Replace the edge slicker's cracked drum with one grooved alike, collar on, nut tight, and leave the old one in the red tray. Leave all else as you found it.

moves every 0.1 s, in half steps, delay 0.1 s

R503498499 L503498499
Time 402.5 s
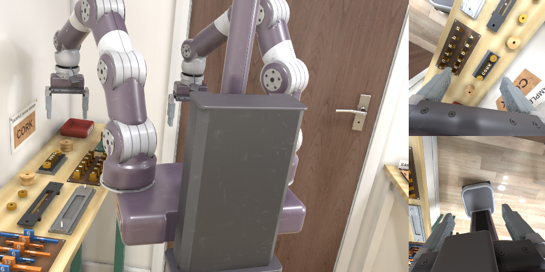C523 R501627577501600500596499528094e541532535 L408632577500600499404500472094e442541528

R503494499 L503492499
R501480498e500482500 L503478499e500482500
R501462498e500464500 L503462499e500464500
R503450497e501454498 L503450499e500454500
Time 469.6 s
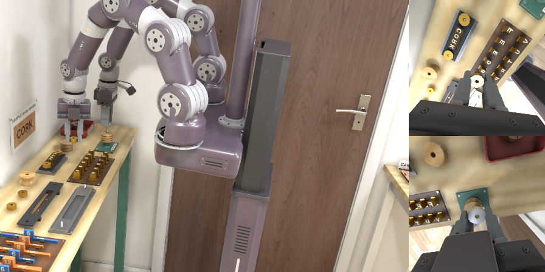C523 R430655631500600501506499600033e464537625 L414650575500600500596500527025e450537553

R504498495498500499500
hold
hold
R503500499
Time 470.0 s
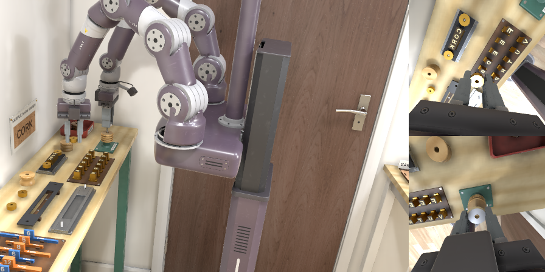C523 R430655630500600500506500600033e464537625 L414650575500600500596500527025e450537553

R503504499
R504508500500502500500
R503508499500506500500
R503508499500508500500
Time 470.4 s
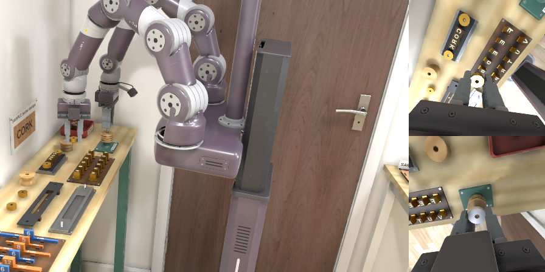C523 R431656630500600500508500600033e463538625 L414650575500600500596500527025e450537553

R503508499502508501500
R503508499502510501500
R501508498500510500500
R500508500500508500500
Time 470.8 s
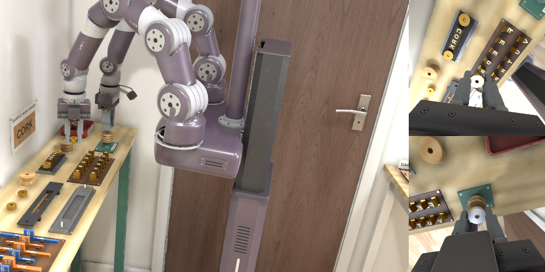C523 R431659630500600501515499599033e462539625 L414650575500600500596500527025e450537553

R502506501500508500500
R503506499499514502500
R503504499499524502500
R503504499500534500500
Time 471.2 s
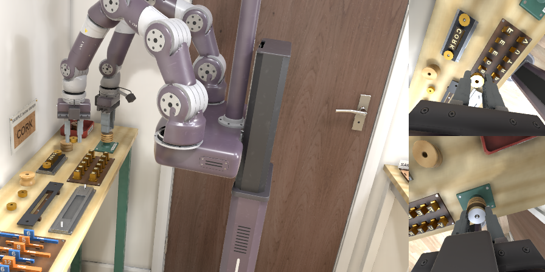C523 R431660630500600500524500597033e461540625 L414650575500600500596500527025e450537553

R501502498500538500500
R501502498500536500500
R503502499500536500500
R503504499500534500500
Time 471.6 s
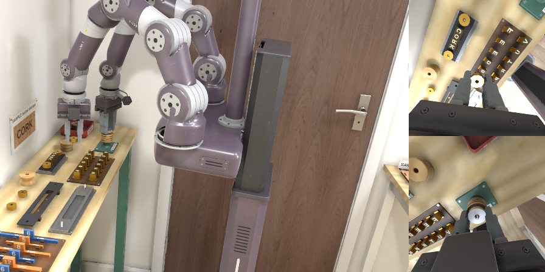C523 R431661630500600500549499587033e461541625 L414650575500600500596500527025e450537553

R501506498500524500500
R501504498500514500500
hold
hold
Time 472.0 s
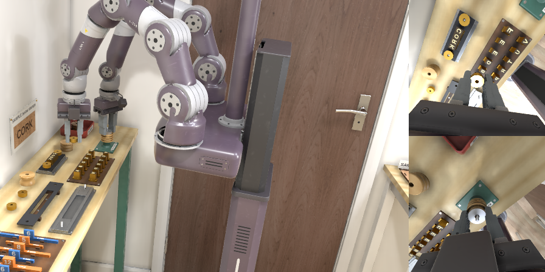C523 R431662630501600500563499578033e460542625 L414650575500600500596500527025e450537553

R502500501499500502517
hold
R503500499500500500500
hold
